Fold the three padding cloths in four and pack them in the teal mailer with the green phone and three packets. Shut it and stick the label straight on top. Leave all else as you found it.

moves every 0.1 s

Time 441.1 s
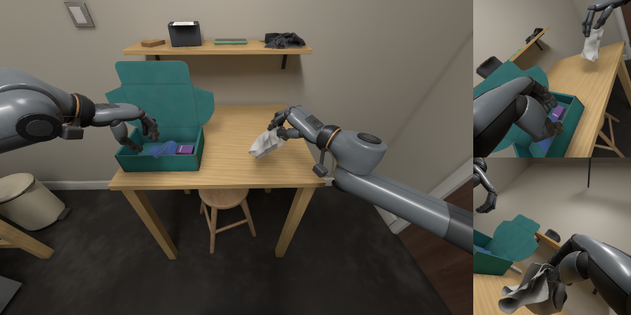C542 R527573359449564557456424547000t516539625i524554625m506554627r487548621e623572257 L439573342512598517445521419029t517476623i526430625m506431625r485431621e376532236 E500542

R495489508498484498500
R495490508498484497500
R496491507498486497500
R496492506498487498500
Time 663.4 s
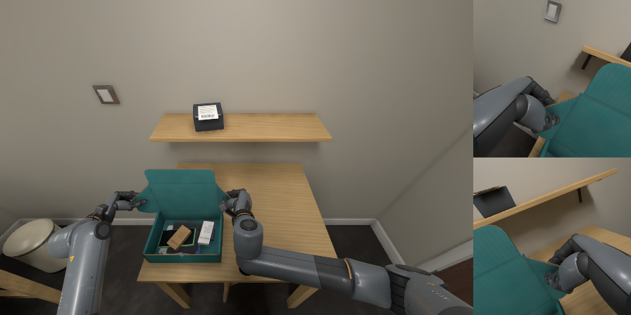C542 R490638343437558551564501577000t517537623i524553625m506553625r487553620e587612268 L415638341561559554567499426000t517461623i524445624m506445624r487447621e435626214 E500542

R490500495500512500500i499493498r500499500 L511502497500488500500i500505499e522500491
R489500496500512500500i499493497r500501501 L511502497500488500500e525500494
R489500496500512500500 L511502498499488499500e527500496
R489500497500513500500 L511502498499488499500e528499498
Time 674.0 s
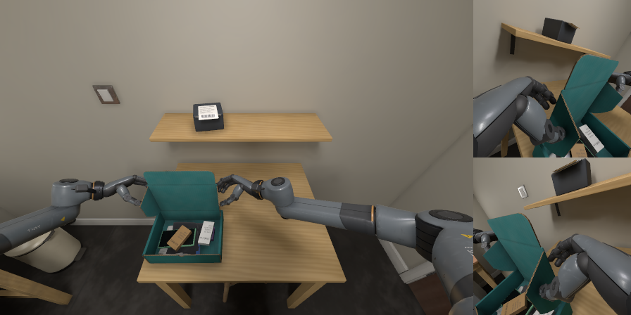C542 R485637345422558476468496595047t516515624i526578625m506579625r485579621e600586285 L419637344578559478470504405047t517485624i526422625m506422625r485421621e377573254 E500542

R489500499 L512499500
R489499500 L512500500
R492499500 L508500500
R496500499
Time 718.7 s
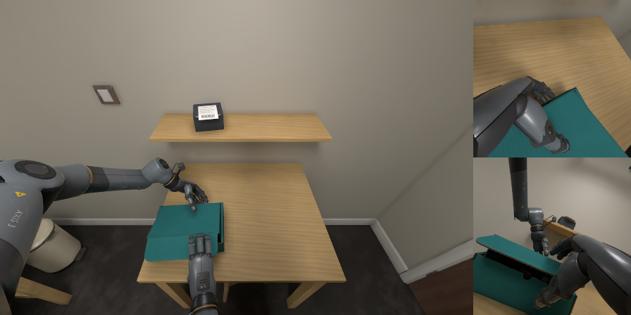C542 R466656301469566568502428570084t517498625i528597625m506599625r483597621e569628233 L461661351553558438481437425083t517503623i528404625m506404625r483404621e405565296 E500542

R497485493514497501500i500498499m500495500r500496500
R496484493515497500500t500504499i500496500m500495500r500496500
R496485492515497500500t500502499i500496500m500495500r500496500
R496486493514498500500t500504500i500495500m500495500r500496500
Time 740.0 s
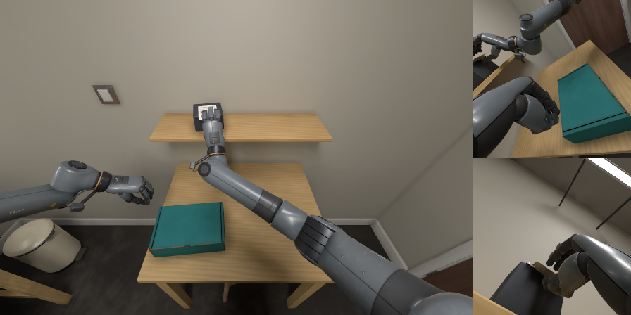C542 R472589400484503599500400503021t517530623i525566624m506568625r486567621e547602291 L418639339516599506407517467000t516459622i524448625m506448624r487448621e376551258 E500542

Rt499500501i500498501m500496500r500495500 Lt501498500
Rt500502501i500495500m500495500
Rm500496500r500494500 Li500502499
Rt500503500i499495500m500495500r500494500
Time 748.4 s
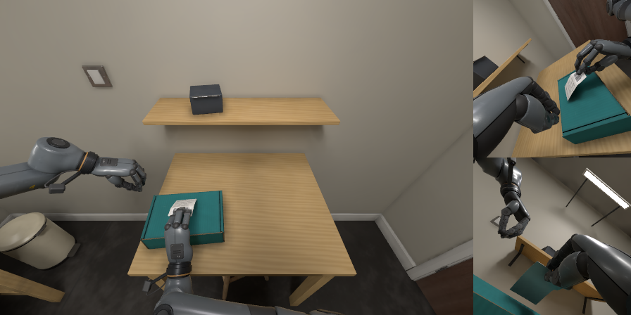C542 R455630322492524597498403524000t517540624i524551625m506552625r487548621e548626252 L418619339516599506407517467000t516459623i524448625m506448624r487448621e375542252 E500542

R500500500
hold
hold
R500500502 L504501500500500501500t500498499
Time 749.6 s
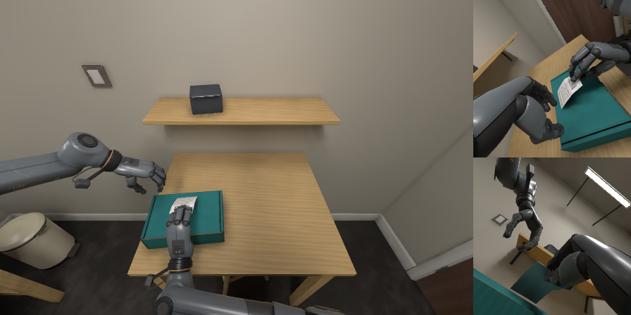C542 R454633325492524597498403524000t517540624i524551625m506552625r487548621e546625253 L429623341504600501404504473036t517480623i526427625m506428625r485427621e377544260 E500542

R500505499e500498507 L518509502498503506500
R501507497e500498507 L517510502498503506500
R501507495e500498505 L517510501498503505500
R501507495e499499502 L516511501499503505500
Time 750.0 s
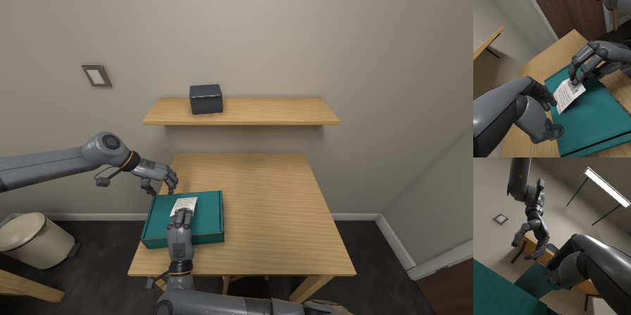C542 R454635324492524597498403524000t517540624i524551625m506552624r487548621e546625256 L437627341495600498403495477037t517480624i526427625m506427625r485426621e380546267 E500542

R500508495e499500499 L515512501499502505500
R500507496e498500501 L514512501499502504500
R500505496e499499504 L513512500499502504500
R500504497e499498506 L512511500499502504500
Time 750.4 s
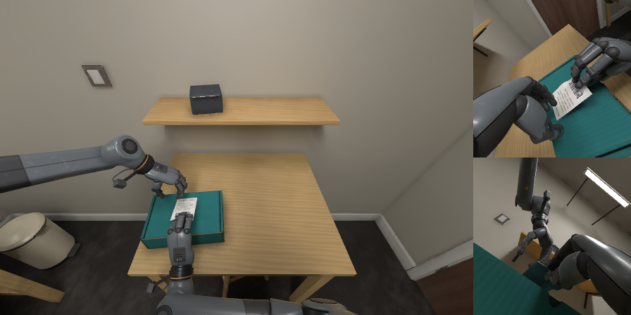C542 R454638322492524597498403524000t517540624i524551625m506552624r487548621e545624257 L442632341488599497403488481037t517480624i526427625m506427625r485426621e383547273 E500542

R501504498e499498506 L511510500499502503500
Re499499504 L508510500499501503500
R500501499 L506508500499501502500
L504504500500501501500
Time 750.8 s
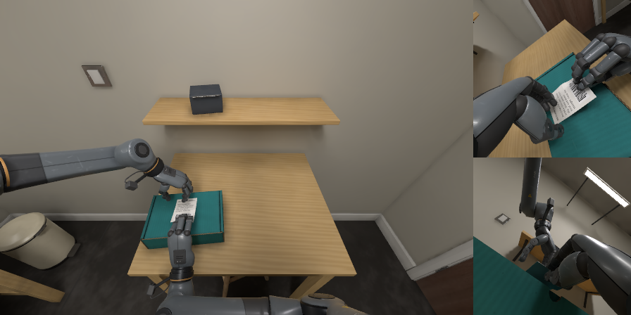C542 R455640322492524597498403524000t517540624i524551625m506552624r487548621e545624258 L446637342484599495403483483037t517480624i526427625m506427625r485426621e386549278 E500542

R500500500
R500500500
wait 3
R500500500
R500501501
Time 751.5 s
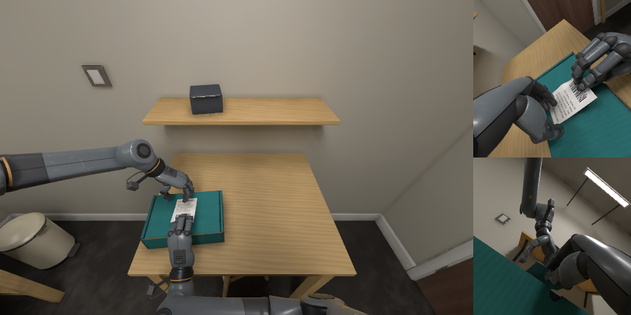C542 R455640322492524597498403524000t517540624i524551625m506552624r487548621e545624258 L446637342483599496403483483037t517480624i526427625m506427625r485426621e386549278 E500542

hold
hold
hold
L500504499
L500508498
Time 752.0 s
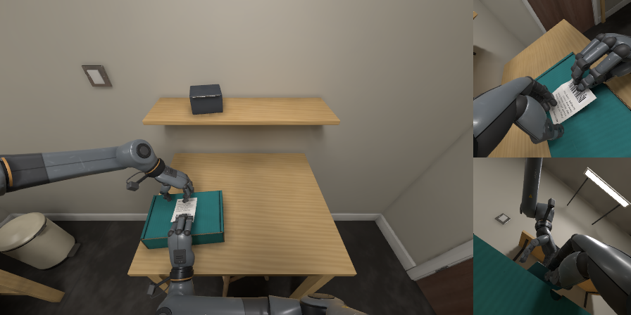C542 R455640322492524597498403524000t517540624i524551625m506552624r487548621e545624258 L446637342483599496403483483037t517480624i526427625m506427625r485426621e386549278 E500542

R500500501 L500510498
L500509500
L500507500
L500504500
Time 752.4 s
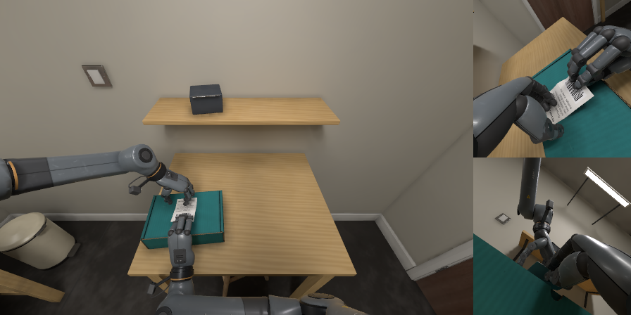C542 R455640322492524597498403524000t517540624i524551625m506552624r487548621e545624258 L446641341483599496403483483037t517480624i526427625m506427625r485426621e386551278 E500542

L500503500
L500503500
hold
L500502500
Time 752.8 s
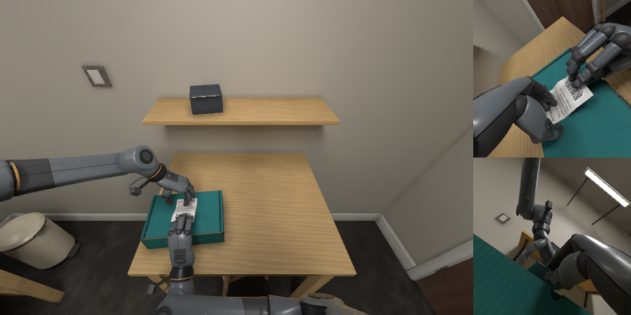C542 R455640322492524597498403524000t517540624i524551625m506552624r487548621e545624259 L446642341484599496403483483037t517480624i526427625m506427625r485426621e386551279 E500542

hold
Li500499500
Rt501511497i500494498m500497499r500499500
R500499500t500504499i500498500m500499500
Rt500499500i500501500m500501500r500501500
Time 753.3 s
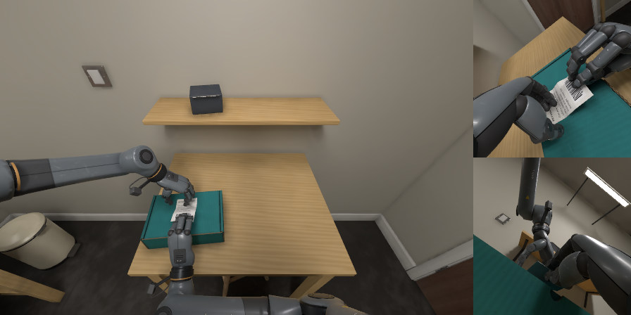C542 R455640323492524597498403524000t517539624i524552625m506553625r487547621e545624259 L446642341484599496403483483037t517480624i526428625m506427624r485426621e386551279 E500542

Rt500498500i500503501r500502500
Rt500498500i500503500m500502500r500503500
Rt500498500i501506501m500503500r500504500 Li500498500
Rt500496500i500505499m500505500r499507500
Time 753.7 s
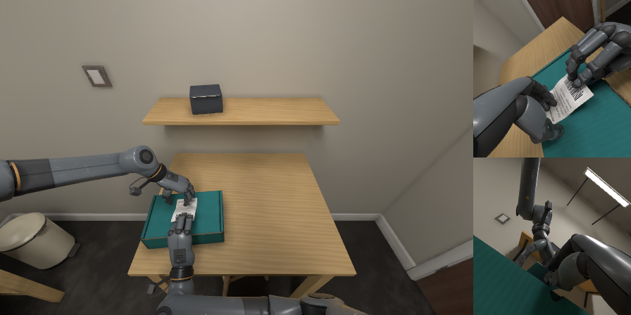C542 R455640322492524597498403524001t517536624i524552625m506555625r487551620e545624259 L446642341484599496403483483037t517480624i526427624m506427624r485426621e386551279 E500542

Rt500496499i500504499r499508500
Ri501505499
hold
Rt500497499i500505500m500502500r500504500
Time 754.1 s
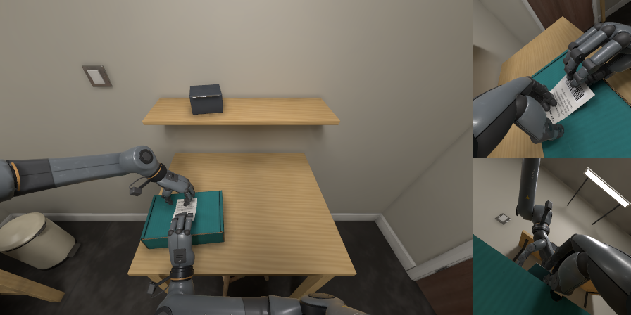C542 R455640323492524597498403524009t517533623i525558625m506558625r486558621e545624259 L446642341484599496403483483037t517480624i526427624m506427624r485426621e386551279 E500542

R500499500t500496500m500503500
R500498499t500496500i500503500m500504500r500504500
R500498498t501495500i500504500m500504500r500504501
R501499496t501496500i500504500m500504500r500504500 Li500498501
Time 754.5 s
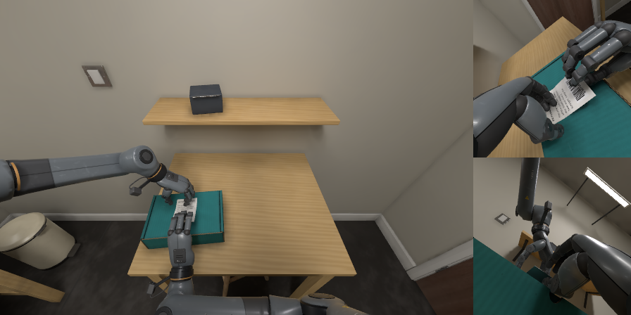C542 R455639322492524597498403524020t517526623i525563625m506563625r486563621e545624258 L446642341484599496403483483037t517480624i526427624m506427624r485426621e386551279 E500542

R501499493t501497499m500503500r500503500 Lm500500501
R501500490t500497499i500503500m500503500r500503500
R501500488 Li500498500
R501500486t499499500
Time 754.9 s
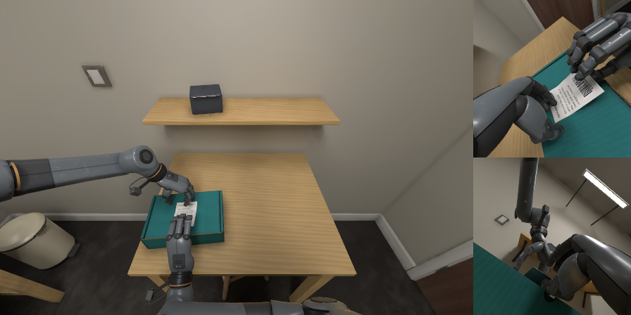C542 R455639318492524597498403524026t518524623i525566625m506566625r486566621e546624257 L446642341484599496403483483037t517480624i526426625m506427625r485426621e386551279 E500542

R501500483 Lm500500499
R502499480t499501501
R502498477e504503494
R502498476t500503500e503502494
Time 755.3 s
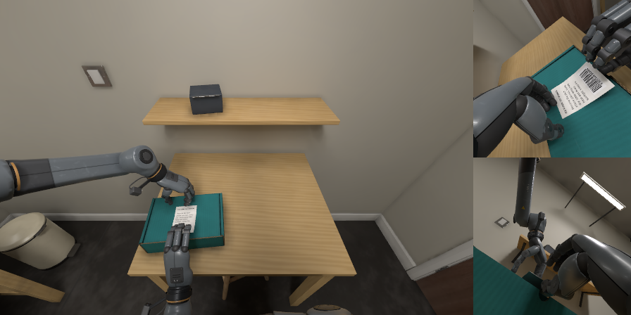C542 R456638309492524597498403524026t517524624i525566625m506566625r486566621e548626254 L446642341484599496403483483037t517480624i526426625m506427624r485426621e386551279 E500542

R502498481t500503500e502502494
R501499486
R500499493t500502500
hold
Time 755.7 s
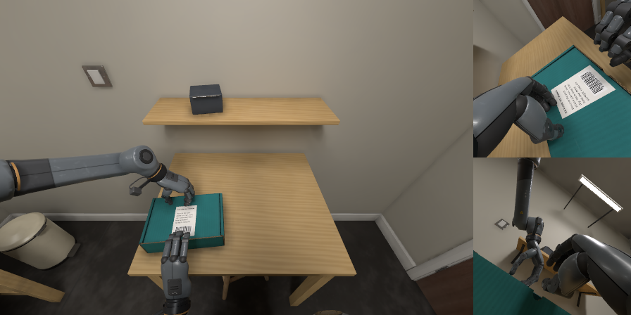C542 R456638304492524597498403524023t517527624i525566625m506566625r486566621e549626252 L446642341484599496403483483037t517480624i526426625m506427624r485426621e386551279 E500542

Li500499501
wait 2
R509494501t500498500i500503500m500503500r500503500 L501497500496502500500i500499500
R519488502499500499500t500492500i501508500m500508500r499508500 L502494499493504500500
R527483504498499500500t500487500i501513500m500513500r499511500 L503492495495503500500
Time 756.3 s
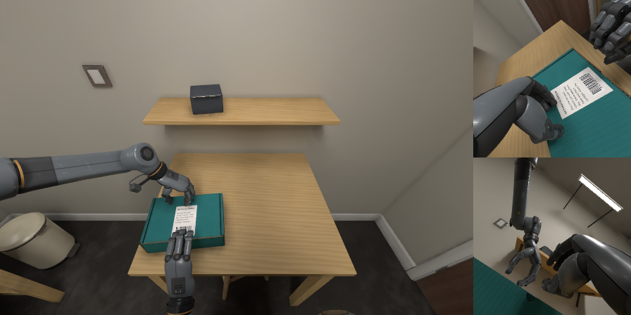C542 R459636304492524597498403524026t517526624i525568625m506568625r486568621e554627252 L447641341484598492402483486037t517480624i526426625m506427624r485426621e388552280 E500542

R532481505498499500500t500483500i502516500m500515500r499512500e537497506 L503492488i500501500
R537481505499499500500t500487500i501512500m500512500r499512500e541494507 L502494482
R540483506499499500500r499509500e544491505 L502498479
R544484509498499499500e546488503 L501501480
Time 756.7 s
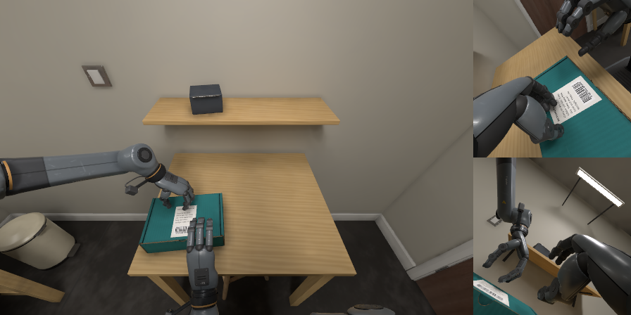C542 R476627307490528596497404528060t517508624i527585625m506585625r484584621e572624254 L448639334484598490402483488037t517480624i526427625m506427624r485426621e385549277 E500542

R546485511497500499500e548484502 L501503483
R548486513497500500500m500501500e547479501 L502505488
R548487513498499500500e546475500 L501506493
R546488514498499500500e544472499 L500506497
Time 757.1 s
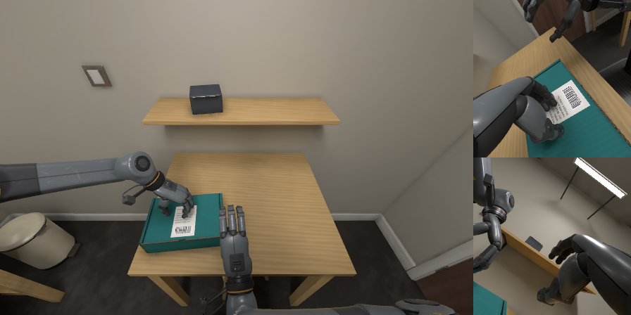C542 R496621312489533594496405532062t517507624i527586625m506586625r484586621e593615255 L448640328484598490402483488037t517480624i526427625m506427624r485426621e383549274 E500542

R544490515498500500500e540470498 L500506499
R541493514498500500500e535469498 L500505500
R537496513498500500500e530469498 L500504500
R531497512498500500500 L499504500m500499501
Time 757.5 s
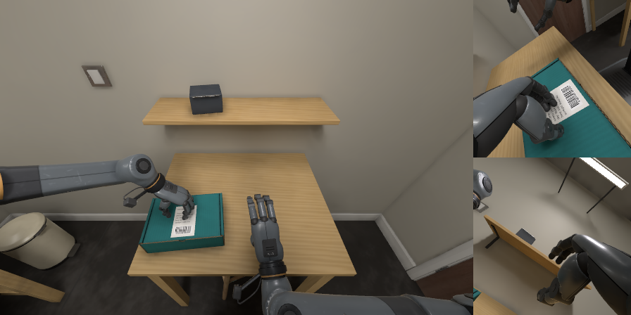C542 R512618318488535593495407535062t517507624i527586625m506586625r484586621e609601254 L448642328484598490402483488036t517480624i526427625m506428624r485426621e384549275 E500542

R524498510 L499504500i500499500
R513500506499500499500
R504500503
R500500501 Li500498500m500497502
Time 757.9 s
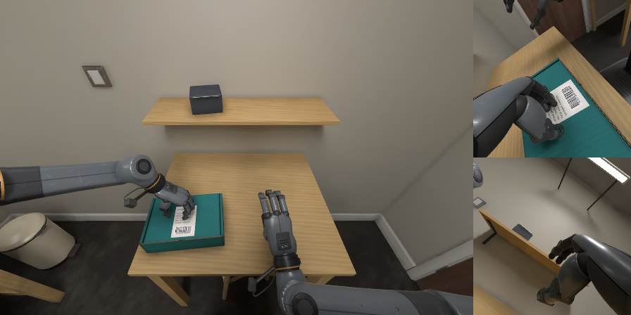C542 R521618321488538592495407537062t517507624i527586625m506586625r484586621e614595254 L448643328484598490402483488035t517480624i526428625m506428624r485426621e384550275 E500542

hold
Li500498500m500496502
Li500498500
hold
R499501501 Lm500495502
hold
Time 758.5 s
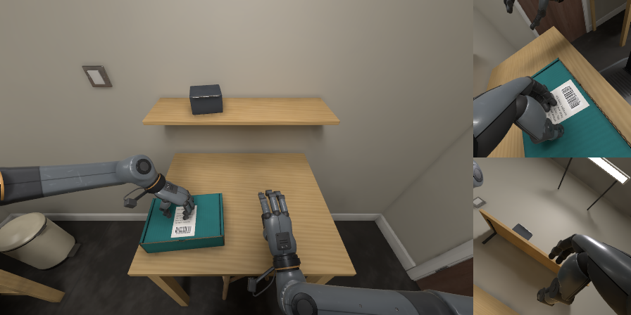C542 R521618321488538592495407537062t517507624i527586625m506586625r484586621e614595254 L448643328484598490402483488036t517480624i526426625m506428624r485426621e384550275 E500542

Lm500494502
R500500501
hold
L499501500i500501500m500494502
L499496499
L500493495m500494502
L501492490
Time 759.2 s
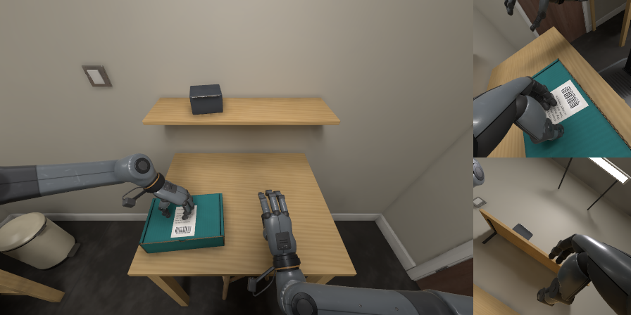C542 R521618321488538592494407537062t517507624i527586625m506586625r484586621e614595253 L448641327484598490402483488039t517480624i526427625m506423626r485426621e383549273 E500542

L501495486m500502499
L501501484m500504499
L501506487m500504499
L500508494
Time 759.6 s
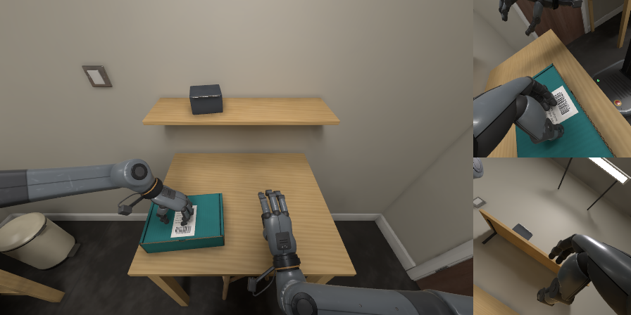C542 R521618321488537592495407537062t517507624i527586625m506586625r484586621e614595254 L449641322484598490402483488038t517480624i526427625m506425625r485426621e382547271 E500542

L500508499
L500507500
L499505500
hold
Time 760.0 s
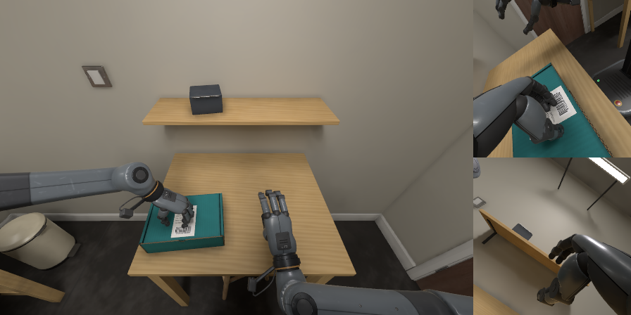C542 R521618321488537592495407537062t517507624i527586625m506586625r484586621e614595254 L449643321484598490402483488036t517480624i526427625m506428624r485426621e381548271 E500542

L498504500
Lm500498501
R499500501 Lm500497501
hold
Lm500497502
L498501500
L498495499m500496502
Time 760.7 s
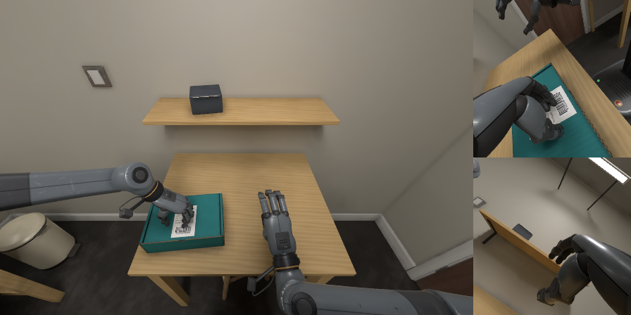C542 R521618322488538592495407537062t517507624i527586625m506586625r484586621e614595254 L449643321484598490402483488036t517480624i526427625m506428624r485426621e381548271 E500542

R500500500 L499492495
L501492490m500499500
L502496487m500501499
L501501485m500502499
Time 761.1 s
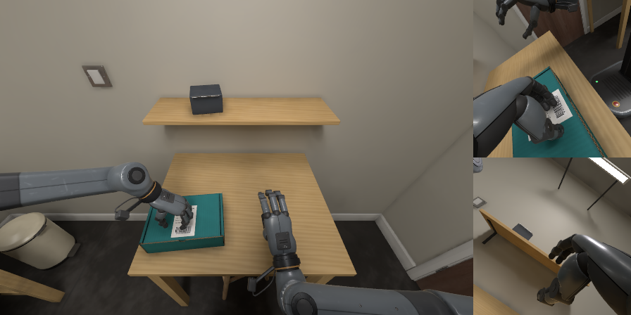C542 R521618321488538592495407537062t517507624i527586625m506586625r484586621e614595254 L449640317484598490402483488038t517480624i526427625m506425625r485426621e380546268 E500542

L501505487
L500507494
L500508499
L500508501
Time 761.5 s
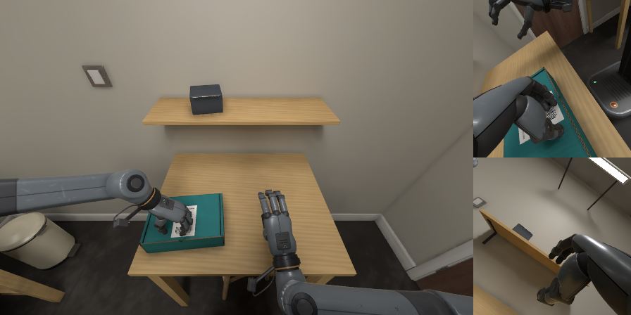C542 R521618321488538592494407537062t517507624i527586625m506586625r484586621e614595254 L449643314484598490402483488037t517480624i526427625m506427624r485426621e380547267 E500542

L500506501
hold
hold
Lm500497502
hold
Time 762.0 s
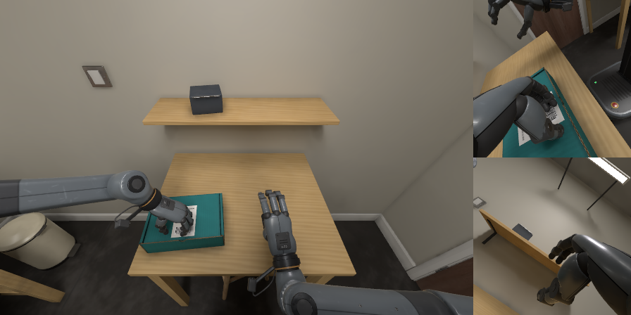C542 R521618321488537592495407537062t517507624i527586625m506586625r484586621e614595254 L450643314485598490402483488035t517480624i526428624m506429623r485427621e380547268 E500542

Li500498500
Lm500496502r500499500
L498503500i500498501
L498501500m500495503
L499500502
L499501503m500495502
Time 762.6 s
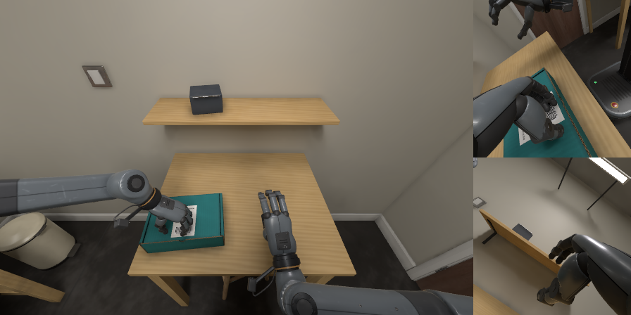C542 R521618321488537592495407537062t517507624i527586625m506586625r484586621e614595254 L450642315484598490402483488037t517480624i526426625m506428625r485426621e380547267 E500542

L499502506
L499502508i500501499
L499502508
L499502505
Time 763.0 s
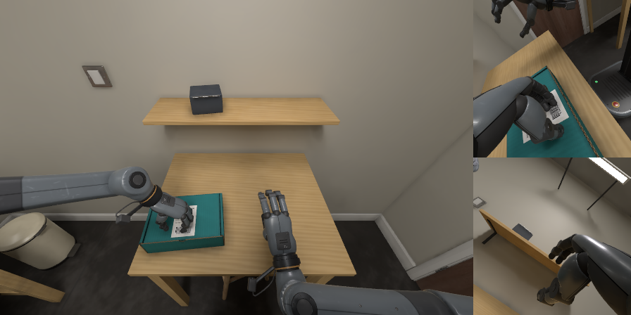C542 R521618321488538592495407537062t517507624i527586625m506586625r484586621e614595254 L449642317484598490402483488037t517480624i526427624m506427625r485426621e380547269 E500542

hold
hold
L499502506
L498502511
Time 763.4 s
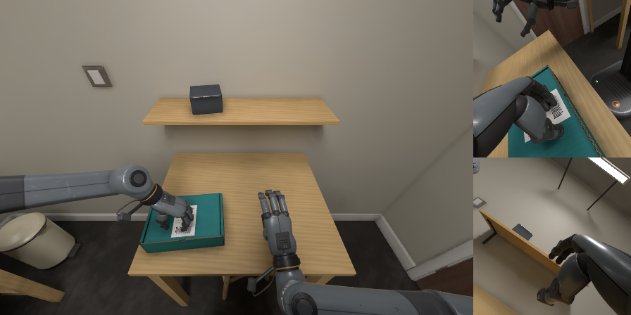C542 R521618321488537592495407537062t517507624i527586625m506586625r484586621e614595254 L449642319484598490402483488037t517480624i526427624m506426625r485426621e381548269 E500542

L498502514
L498502516
L498502518
L498502519
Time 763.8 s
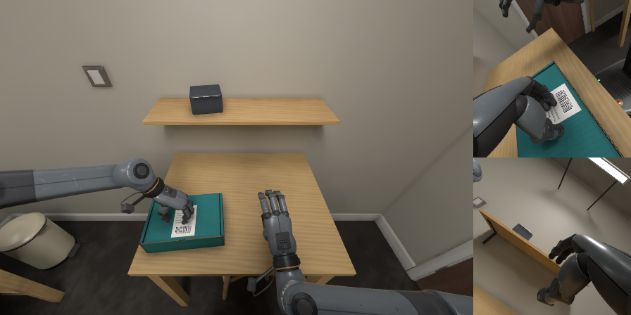C542 R521618321488537592495407537062t517507624i527586625m506586625r484586621e614595254 L449642325484598490402483488037t517480624i526427624m506426625r485426621e382549272 E500542

L498501519
L497501518
L498502516m500497501
L498502514
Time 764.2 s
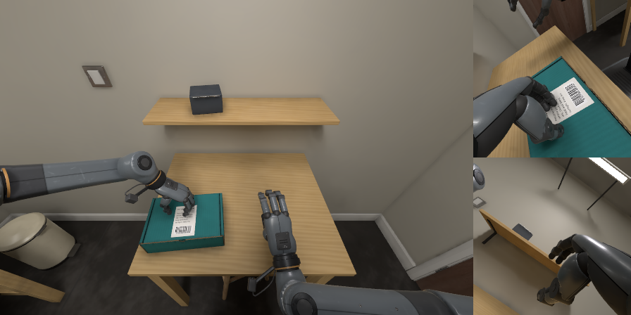C542 R521618321488538592495407537062t517507624i527586625m506586625r484586621e614595254 L448642332484598490402483488037t517480624i526427624m506426625r485426621e384551276 E500542

L499502509
L499502505
Lm500497501
hold
L499500501t500501500i500499500m500496501r500499500
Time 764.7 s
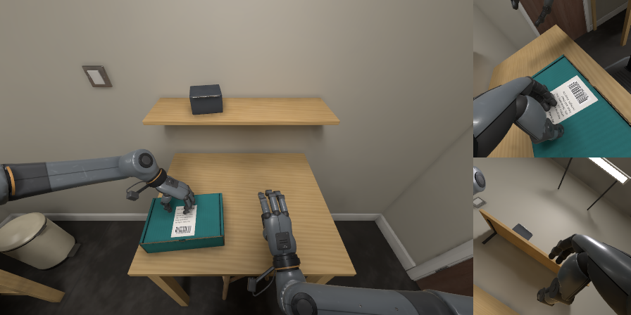C542 R521618321488538592495407537062t517507624i527586625m506586625r484586621e614595254 L448642334484598490402483488037t517480624i526427624m506426625r485426621e385551277 E500542

L499492501
L499482502t500503500i500497500m500494500r500497500
L498474502t500504500i500496500m500497499r500497500
L495473501501499499500t500503500m500500499
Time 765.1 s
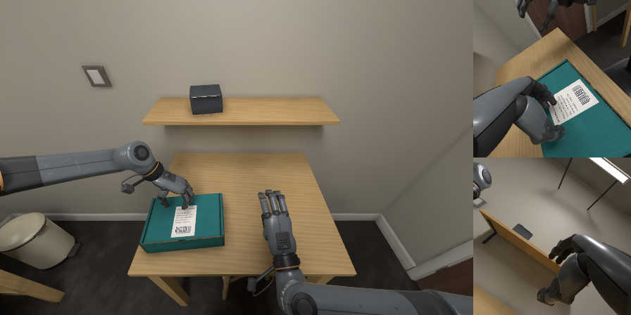C542 R521618321488538592495407537062t517507624i527586625m506586625r484586621e614595254 L447634334484598490402483488045t517483624i526424624m506421625r485423621e384548275 E500542

L488473500502496497500t500505500i500495500m500499500r500496500
L480475498503494495500t500503500i500497500
R499500500 L469477497504493494500t500506500i501494500m500495500r499494500
L461478497505492493500t500502500i500498500m500498500r500498500
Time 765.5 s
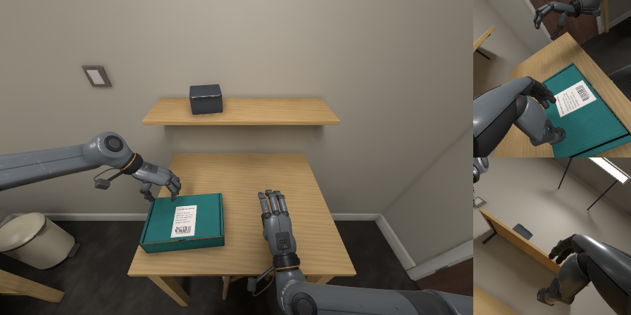C542 R521618321488538592495407537062t517507624i527586625m506586625r484586621e614595254 L437623334492600495403491478053t517488624i527418624m506418625r484418621e379543264 E500542

L457480495505492493500t500506500i501494500m500494500r499494500
L457483495505493493500t500502500i500499500m500498500r500498500
L459486494504494494500t500507500i501494500m500493500r499493500
L461487492503494494500t500502500i500499500m500499500r500498500
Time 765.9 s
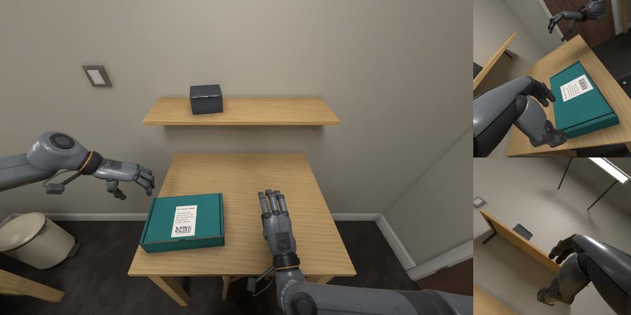C542 R521618321488538592494407537062t517507624i527586625m506586625r484586621e614595254 L419616331503600501405503468063t517493624i527414625m506413625r484413621e375538249 E500542

L464489489502495493500t500507500i501493500m500494500r499494500
L466491487502495493500t500502500i500498500m500498500r500498500
L468494486502496495500t500507500i501493500m500493500r499493500
L471495486502496496500t500503500i500498500m500498500r500498500
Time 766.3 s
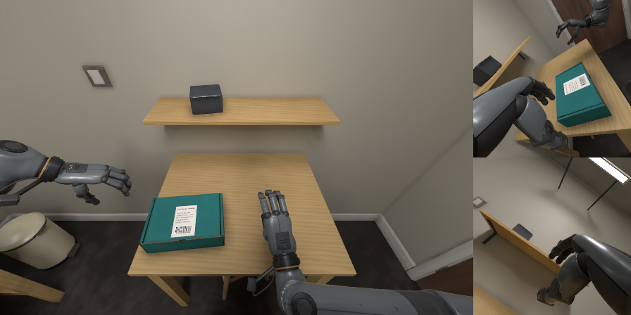C542 R521618321488538592494407537062t517507624i527586625m506586625r484586621e614595254 L405612326512599506409513461074t516498624i528408625m506408625r483408621e376534238 E500542

L476496488502497496500t500507500i501493500m500493500r499493500
L481498490501498496500t500507500i501493500m500493500r499494500
L489500495
Li500498500
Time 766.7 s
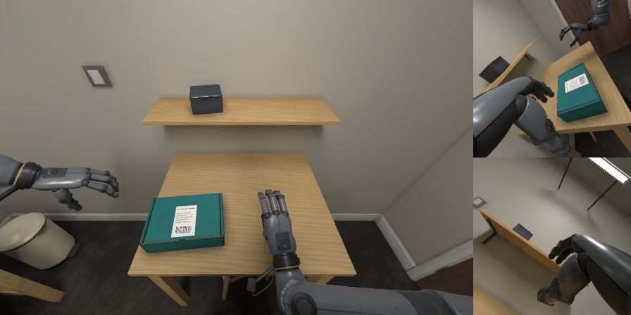C542 R521618321488538592494407537062t517507624i527586625m506586625r484586621e614595254 L398611323516598508411518459089t516506624i528401625m506401625r483402621e376532234 E500542

Lr500499500
L501500500
hold
hold
